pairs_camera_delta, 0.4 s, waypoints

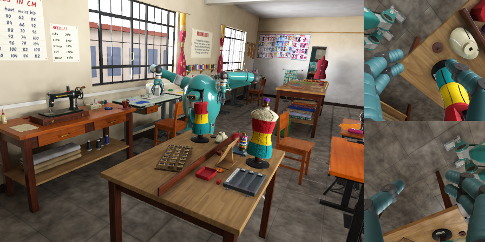R -241 -272 2451, -6 96 26, 86 -9 51, 59, tips 0 -39 146, 12 38 146, -12 38 147. L 342 -160 2162, -5 96 27, 23 28 -93, 61, tips 0 40 145, 12 -38 146, -12 -39 147. Base. Camera 1492, 5 -96 -27

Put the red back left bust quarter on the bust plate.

R: position x=+1 y=+0 z=-1 rotation rx=+0.1 ry=+0.0 rz=+0.0 grip=+1 thumb thumb_x=+0 thumb_y=+0 thumb_z=+0 index index_x=+0 index_y=+0 index_z=+0 middle middle_x=+0 middle_y=+0 middle_z=+0 | L: position x=+0 y=+0 z=+0 rotation rx=+0.0 ry=+0.0 rz=+0.1 grip=+1 thumb thumb_x=+0 thumb_y=+0 thumb_z=+0 index index_x=+0 index_y=+0 index_z=+0 middle middle_x=+0 middle_y=+1 middle_z=-1 | base forward=-11 left=+61 turn_left=-3.6
